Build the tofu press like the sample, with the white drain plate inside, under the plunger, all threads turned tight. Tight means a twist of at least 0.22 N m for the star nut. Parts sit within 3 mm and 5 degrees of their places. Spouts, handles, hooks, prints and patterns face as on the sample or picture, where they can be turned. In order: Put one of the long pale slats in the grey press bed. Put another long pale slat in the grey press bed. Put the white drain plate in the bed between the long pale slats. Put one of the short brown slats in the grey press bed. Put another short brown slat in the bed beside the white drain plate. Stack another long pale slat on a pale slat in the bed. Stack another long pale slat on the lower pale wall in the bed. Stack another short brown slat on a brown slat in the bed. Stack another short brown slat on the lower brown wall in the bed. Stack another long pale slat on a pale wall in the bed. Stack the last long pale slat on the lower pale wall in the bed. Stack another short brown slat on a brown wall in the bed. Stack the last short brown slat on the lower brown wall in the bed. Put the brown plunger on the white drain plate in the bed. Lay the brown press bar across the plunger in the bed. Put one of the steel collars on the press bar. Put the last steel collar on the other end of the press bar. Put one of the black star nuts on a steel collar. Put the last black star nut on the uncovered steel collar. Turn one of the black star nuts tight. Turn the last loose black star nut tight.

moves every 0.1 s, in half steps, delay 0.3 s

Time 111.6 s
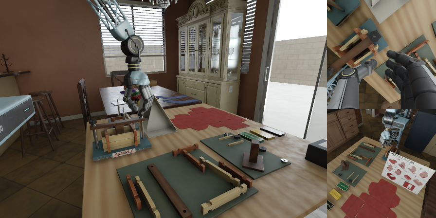C517 R472557432502600500595498470023t500476676i530522679m500522678r470522678e409397394

R578510410500522500500
R579508415500524500500
R583508416500524500500
R585508418500522500500
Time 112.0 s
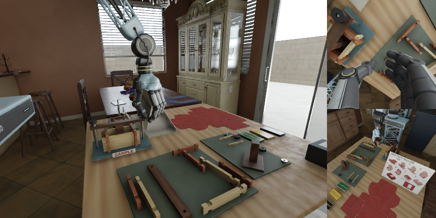C517 R485558415502600499591498458023t500476676i530522679m500522678r470522678e416398390

R586510421500522500500
R588510421500522500500
R586512421500522500500
R584516420500522500500
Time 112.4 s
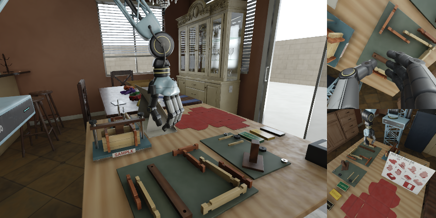C517 R504560395501600500581499442023t500476676i530522679m500522678r470522678e430404384

R582522420500524500500
R583528418500524498500
R576536418500522498500
R571546421500522498500
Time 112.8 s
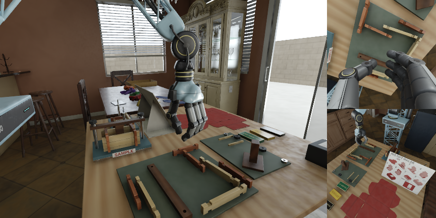C517 R521563379500600500571500430023t500476676i530522679m500522678r470522678e442412379

R562562425500522500500
R552574433500522500500
R538582448500520498500
R523582467500518498500
